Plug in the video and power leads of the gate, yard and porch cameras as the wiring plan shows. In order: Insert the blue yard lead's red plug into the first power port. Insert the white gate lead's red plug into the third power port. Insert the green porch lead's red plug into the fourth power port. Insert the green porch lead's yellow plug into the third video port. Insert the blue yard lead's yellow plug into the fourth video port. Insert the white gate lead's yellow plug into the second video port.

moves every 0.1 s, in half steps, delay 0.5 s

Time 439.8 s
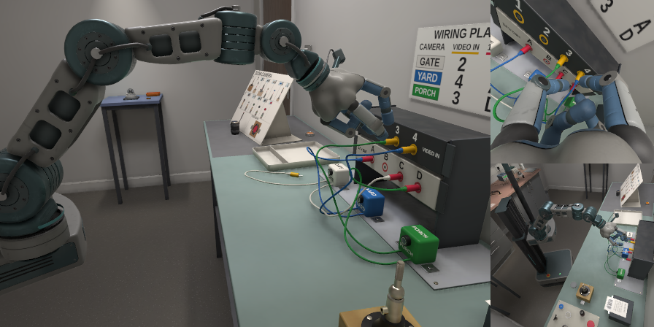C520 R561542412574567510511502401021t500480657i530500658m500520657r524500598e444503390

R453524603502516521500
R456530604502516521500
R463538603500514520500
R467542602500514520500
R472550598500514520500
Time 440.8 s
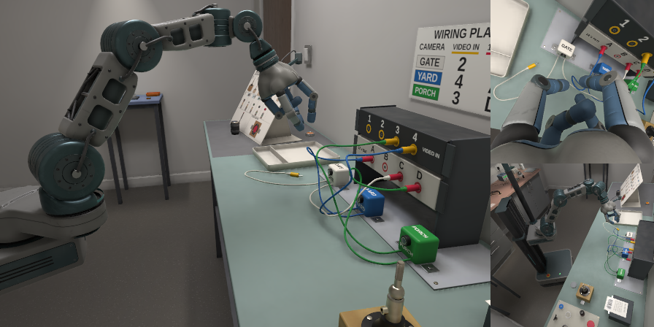C520 R533551461546589498484506401021t500480657i530500658m500520657r524500598e444501426

R502590543503514519500
R505582525503512519500
R506566513503510517500
R508546503504510513500
R504522499
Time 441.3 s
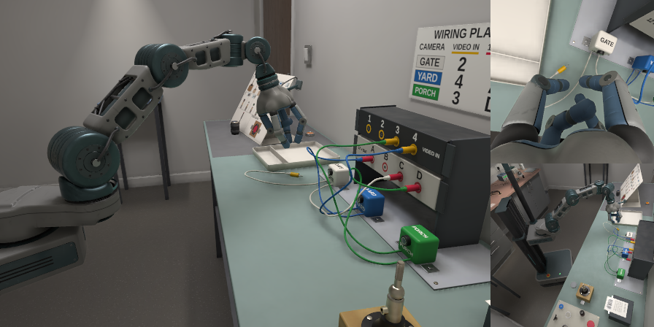C520 R528573485526596494470503405021t500480657i530500658m500520657r524500598e454515452

R502506500
R500498498500500500500
hold
R500500502
R500500500
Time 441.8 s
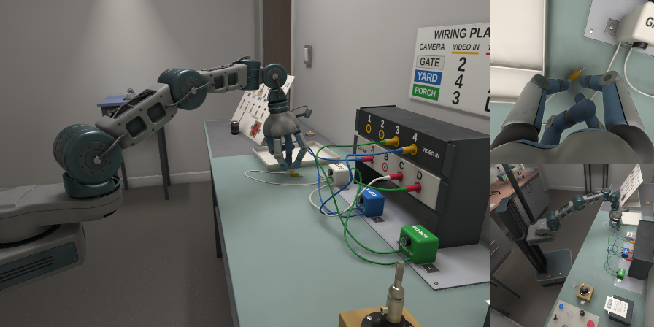C520 R529589489513599494461500408021t500480657i530500658m500520657r524500598e461527457

hold
hold
Re498480491
Re496468489
Re495466495
Re493470503
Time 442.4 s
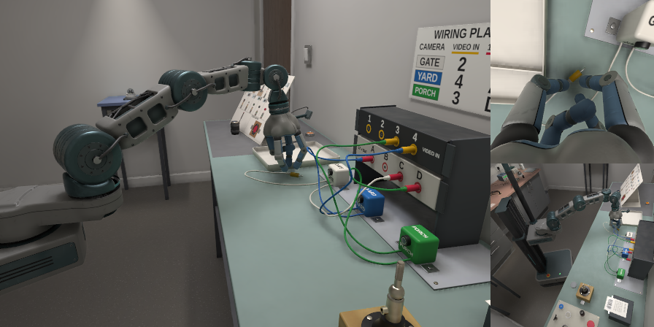C520 R529589488513599494461500408021t500480657i530500658m500520657r524500598e461527457

Re492474509
Re492478513
Re489482516
Re488488520
Re488494522
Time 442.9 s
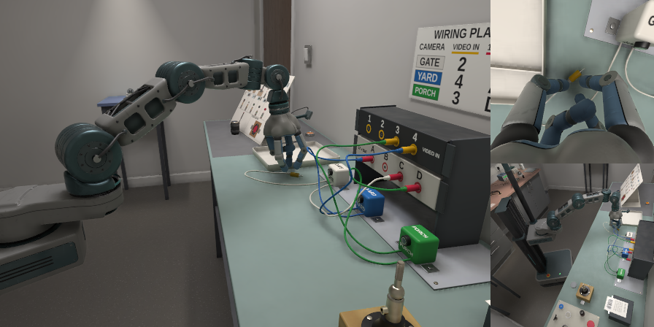C520 R529589488513599494461500408021t500480657i530500658m500520657r524500598e460520456

Re487500524
Re487508526
Re489514526
Re489518524
R500500500e491524525
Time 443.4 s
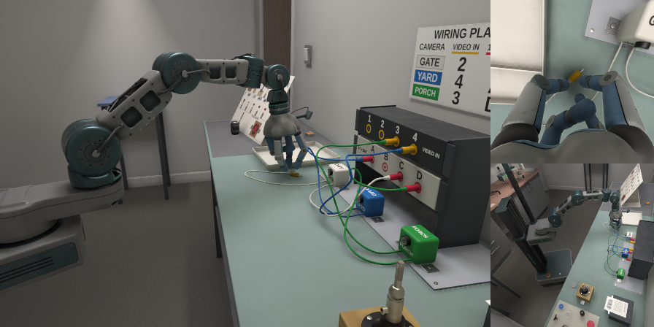C520 R529589488513599494461500408021t500480657i530500658m500520657r524500598e458517460

Re494528523
Re496532522
Re498534520
R506504501500502502500
R516510503503508507500
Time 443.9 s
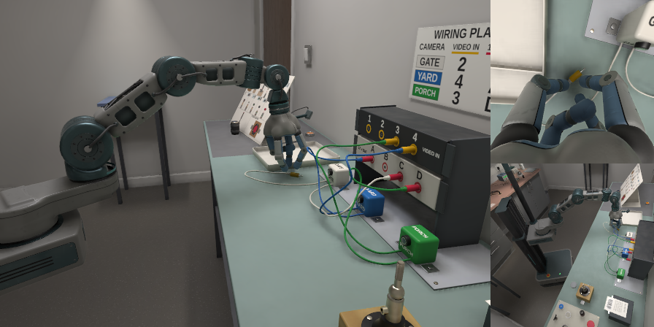C520 R529589488513599495461500408021t500480657i530500658m500520657r524500598e454520467

R524516500506512511500
R520518502508514514500e561524446
R509516504508512514500e548528452
R506510501506506509500e532536469
R506508503505502507500e525544484
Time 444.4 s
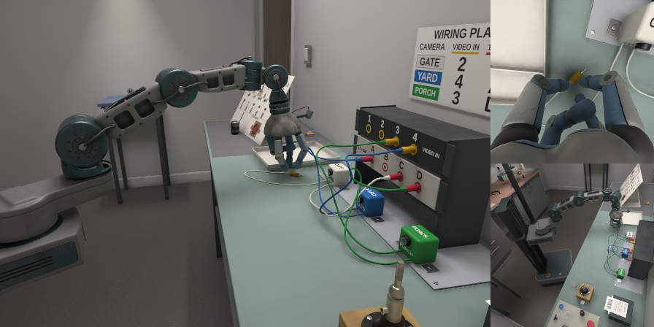C520 R531589489511599495459500409021t500480657i530500658m500520657r524500598e457528470

R506508499503500507500e523560488
R503508494503500505500e524566490
R501508496i501500500e517552495
R498506498502500502500e506530501
Ri501500500
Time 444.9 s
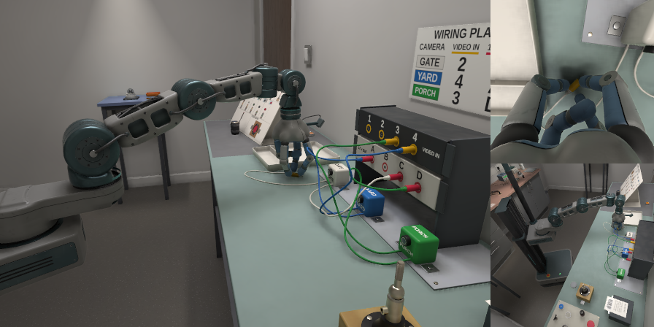C520 R533593489501600499451500413021t500480657i530500658m500520657r524500598e467534460

R498500502
hold
hold
Ri499500500
Ri498500500
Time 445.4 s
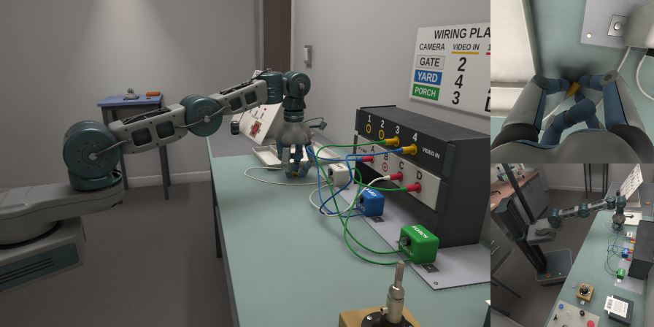C520 R534594489499600501451500413021t500480657i531500657m500520657r524500598e470543459

Rt500505501m500496500
hold
Rt500505500
Rt500505499m500496500
Ri501500500m500496500
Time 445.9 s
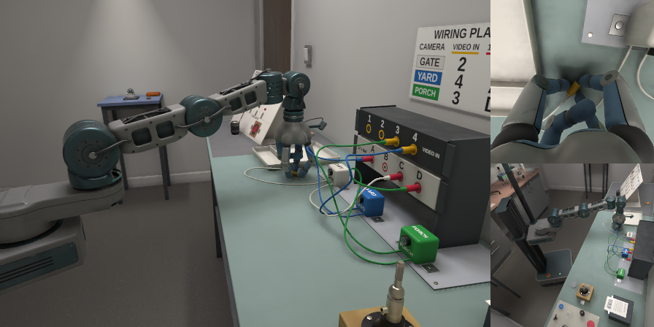C520 R534594489499600501451500413021t500480657i531500658m500520657r524500598e470543459

Rt500505499
Rt500506498i502500500
Rt500508497i502500500m500496500
Rt500509497i502500500m500496500
Rt500508496
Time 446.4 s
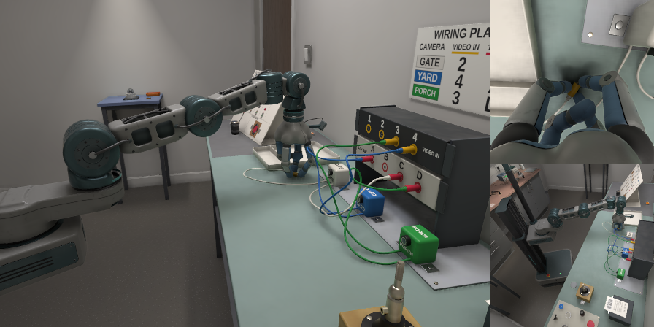C520 R534594489499600501451500413011t500486658i530500657m500516658r524500598e470543459

hold
hold
hold
R504502503497496495500e482452509
R502502502492492486500
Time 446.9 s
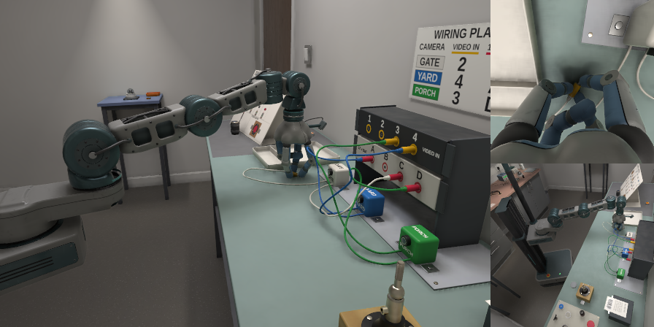C520 R534594489499600501451501413009t500489658i532500657m500517660r524500598e470543459

R500502500491490482500t500496501i498500500
R498502498488488477500t500494502
R498502498487486473500t500493502
R494502501487482469500
R494502499488482467500t500502499
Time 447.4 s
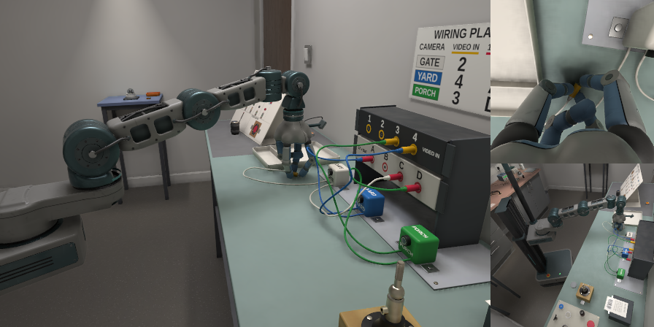C520 R534594489503600499454501411009t500491657i532500657m500518661r524500598e467533461

R496502497490482468500t500508497
R496502501490482468500t500511496m500498500
R494502499490482468500t500511496
R494504497492484466500t500511495
R497506495494484466500t500510495
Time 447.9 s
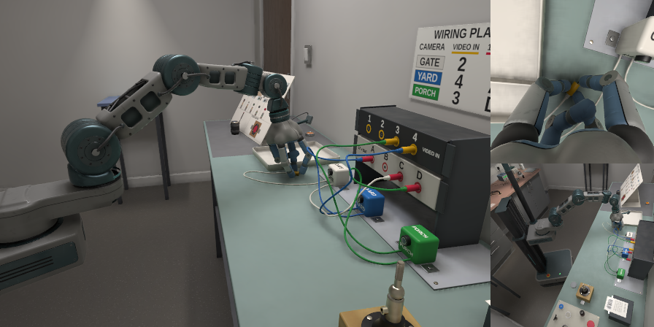C520 R534594489525596491465500406011t500483659i530500657m500513659r524500598e457518463

R497506495494482466500t500508496e479484492
R497508495496482467500t500505497
R499508494498484467500t500502498
R498506498498488477500
R500504502500494490500t500492503
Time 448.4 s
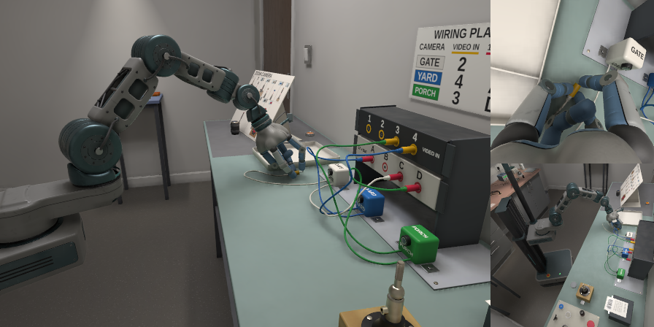C520 R534594488554583490481500402008t500490657i530500657m500517661r524500598e446507463

Rt500489505
Rt500489505
Rt500494503m500497499
Rt500504499
Rt500511496
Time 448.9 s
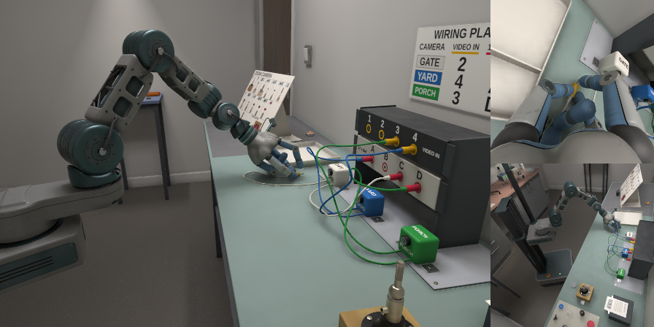C520 R533595488575566496495500400007t500490656i530500657m500516661r524500598e442504462

Rt500514493
R500500498t500514493m500498500
Rt500512493
hold
Rt500505497
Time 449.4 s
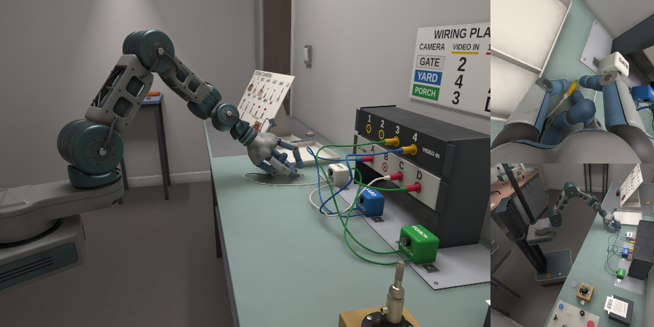C520 R533595488575566496495500400010t500483660i530500657m500511660r524500598e442504462

Rt500499500i496500500
Rt500494503
Rt500490505
Rt500490505i496500500
Rt500491504
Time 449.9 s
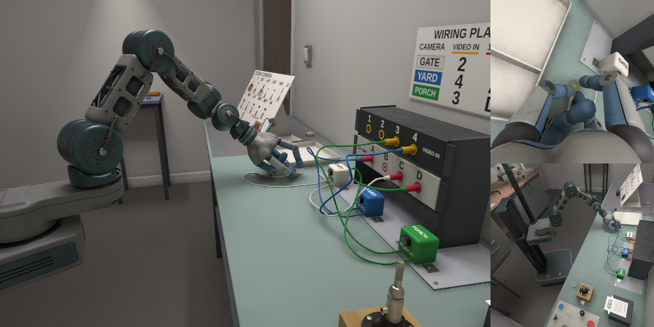C520 R533594488575566496495500400004t500494654i530500657m500517662r524500598e442504462

Rt500498501i496500500
Rt500505498i496500500
Rt500512495i496500500m500498500
Rt500514493
Rt500514492
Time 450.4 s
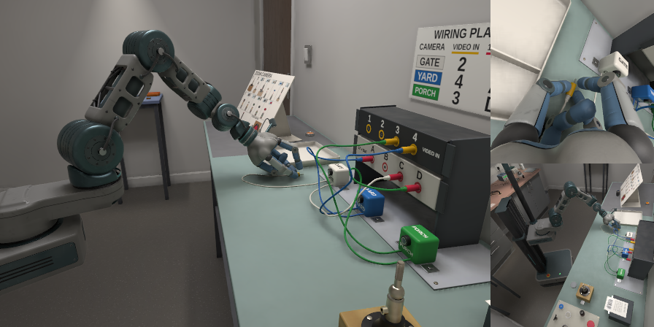C520 R534595487575566496494500400010t500483660i525500657m500512661r524500598e442504462

Rt500513492
Rt500510494
Rt500505498
Rt500496499i504500499m500504500
Rt500495499
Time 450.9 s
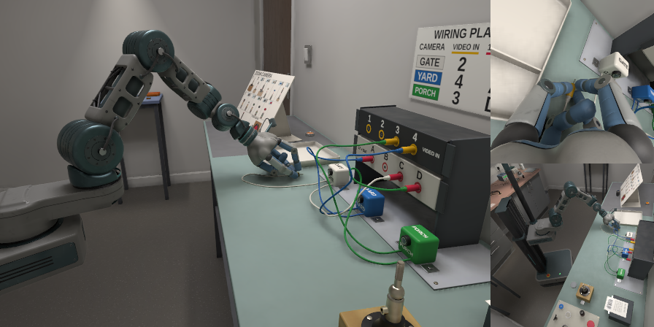C520 R533594488575566496495500400005t500490657i520500657m500514662r524500598e442504462

Rt500495499
Rt500495499i504500499m500504500
Rt500494501i505500500
Rt500497501i505500500
Ri506500501m500504500
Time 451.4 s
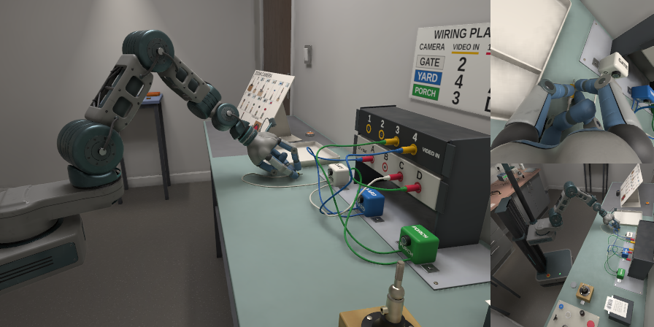C520 R533594488575566496495500400007t500491654i522500657m500516662r524500598e442504462

Ri506500501
Ri506500501
Rm500504500
hold
hold
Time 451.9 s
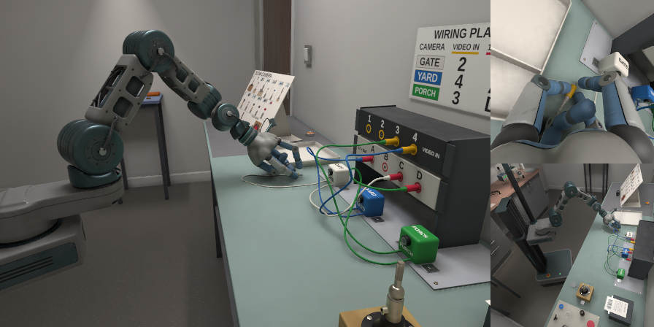C520 R534595488575566496495500400014t500484654i528500656m500517661r524500598e442504462

R502498500500500510500m500504499
R504494501500500520500
R504492499501500529500t500500501m500504500
R502490500502500533500t500498502m500499499
R502488500502500535500t500497502m500497498
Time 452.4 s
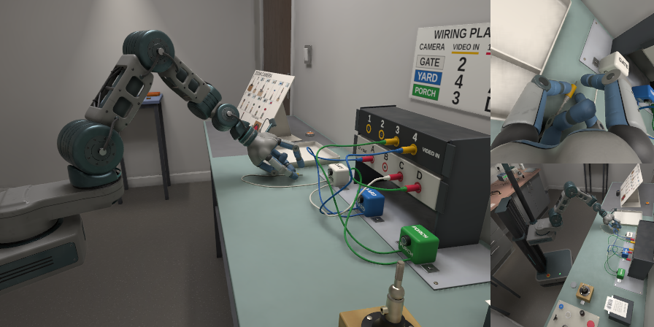C520 R534595487575566496495500400017t500485654i534500657m500520660r524500598e442504462

R502488500502500535500t500496502
R502490500502500535500
R500492500502498535500
R500494500502500535500m500499500
R498496500502500535500
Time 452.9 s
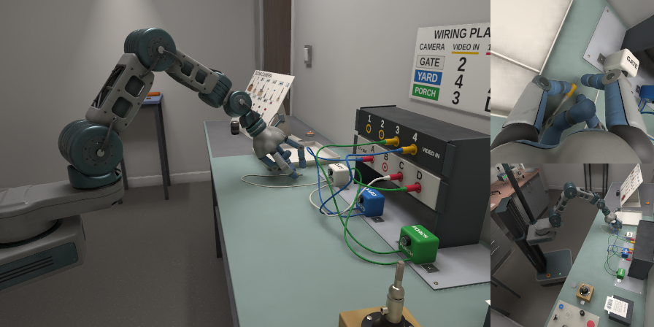C520 R534593488556583497494500400021t500483656i534500657m500523659r524500598e445503457

R498500500502500535500
R500502498502500533500
R504504501502500531500
R504504501502500525500
R502502498501500514500
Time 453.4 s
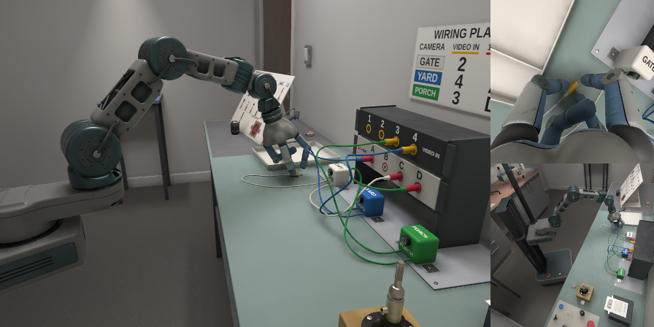C520 R533591488527596498495500400021t500481657i534500657m500520658r524500598e454510456

hold
hold
R500500502
hold
hold
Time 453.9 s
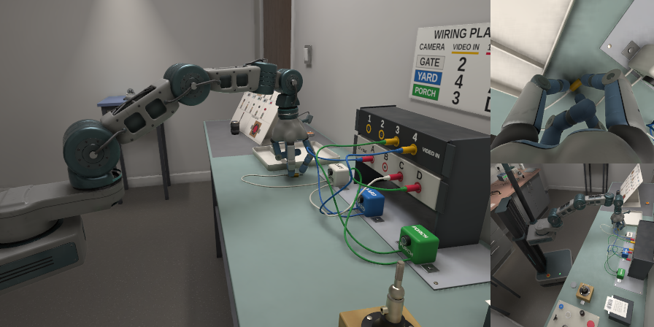C520 R533592488504600500495500400021t500480657i534500657m500520658r524500598e464523457

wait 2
Re495502513
hold
R499506504499500504500
R502510498499500506500
R509512498499500508500
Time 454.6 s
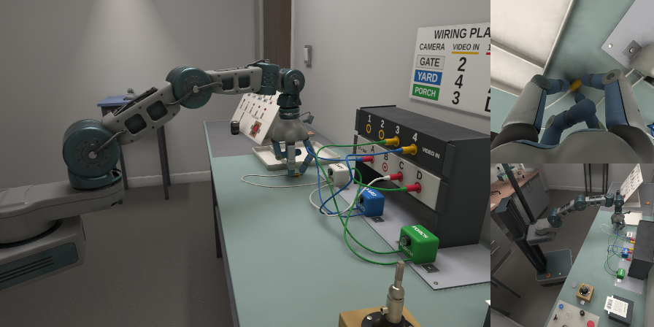C520 R532592488503600500495500400021t500480657i534500657m500520658r524500598e465525456

R504508501501498508500e527592509
R500508500e519572510
R496504501e508528503
Re502502500
Ri500500501
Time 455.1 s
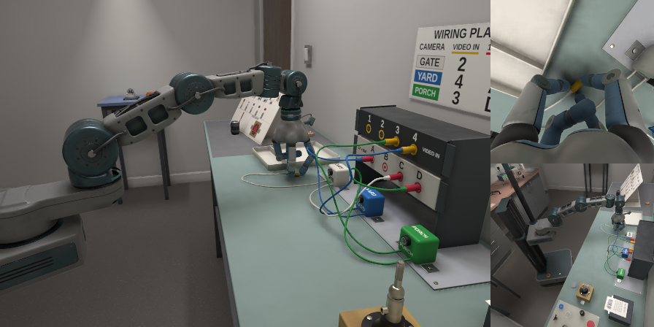C520 R533593488500600500495500400021t500480657i534500657m500520658r524500598e468533458

hold
hold
hold
R500502500500500502500
Ri500500499
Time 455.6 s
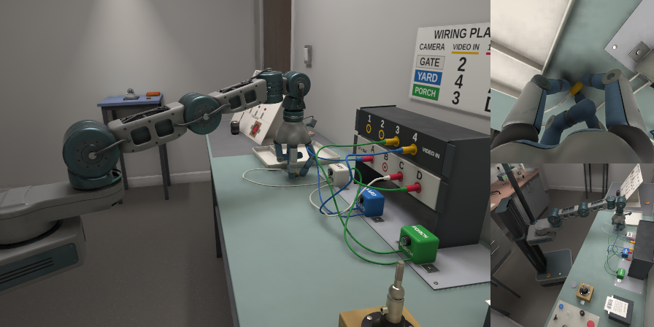C520 R533594488497600500496500400021t500480657i535500657m500520658r524500598e470542459

hold
Ri501500499
Ri501500499
Rt500505501m500496500
Ri500500501
Rt500505501i498500501
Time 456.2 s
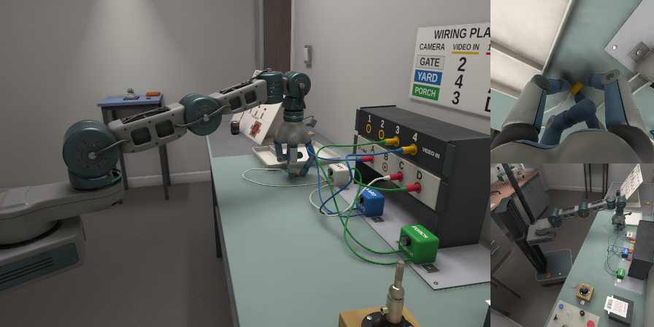C520 R533594488497600500496500400021t500480657i535500658m500520658r524500598e470542459

Rt500505499i497500501m500496500
Ri497500501
Rt500504499m500496500
Rt500505499
Rt500506498i499500499m500496500
Rt500507497i500500499
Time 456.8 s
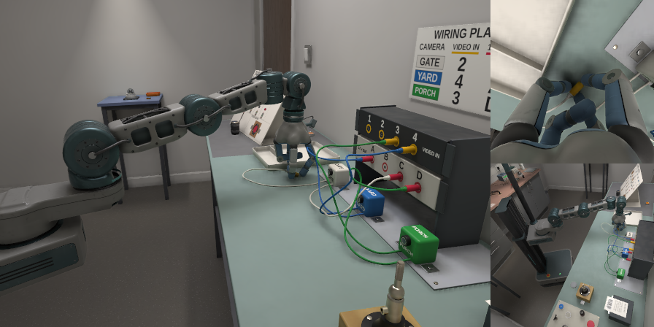C520 R533594488497600500496500400012t500485658i535500657m500516658r524500598e470543459

Ri502500499m500496500
Rt500506496i503500499m500495499
hold
Rt500499499i499500500
Rt500498500
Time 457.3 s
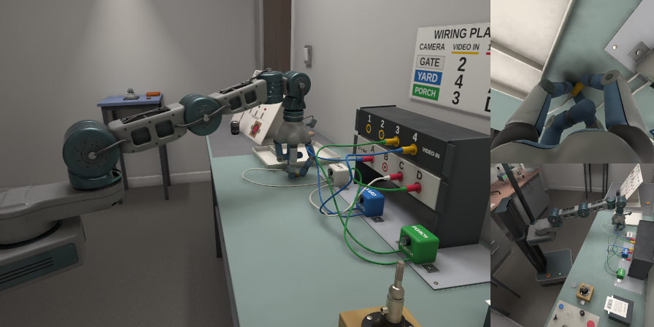C520 R533594488497600500496500400009t500489658i534500658m500516660r524500598e470542459

R500502500500500500500t500498500
R505502507501500494500t500500501e479474527
R501500504500500488500t500503500e451450544
R491500502499500484500t500506499e439458546
R491500496499500484500t500508498m500496499e441474534
